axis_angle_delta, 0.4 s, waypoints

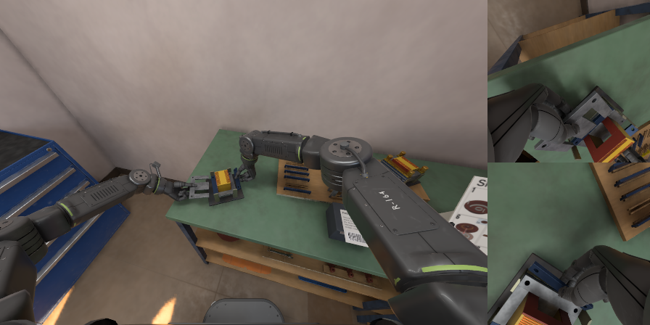R 577 24 911, -13 68 -73, 8 -72 -69, 1, tips 11 32 104, 19 45 105, 4 46 105, -8 36 47, -19 35 42. L 530 203 907, 19 -98 -3, -4 -4 100, 1, tips 13 -33 104, 19 -46 105, 4 -45 105, -8 -36 47, -18 -35 43. Base. Head 0 46. Camera 136 2 1462, 69 0 -72, 0 -100 0

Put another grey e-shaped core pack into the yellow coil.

right position: -0.4 0.8 -0.1; rotation: -0.94 -0.08 -0.33 0.4; gripper: 0.0; thumb: 0.2 1.4 -0.5; index: -0.1 -0.8 -0.3; middle: 0.0 -0.7 -0.4; ring: 0.0 0.0 0.0; little: 0.0 0.0 0.0
left position: 0.3 -0.8 -0.1; rotation: -0.55 -0.71 0.43 0.7; thumb: 0.2 -1.7 -0.7; index: -0.1 1.0 -0.4; middle: 0.0 0.9 -0.5; ring: 0.0 0.0 0.0; little: 0.1 0.1 0.1
base: 0.0 0.0 0.0
head: 0.1 0.0
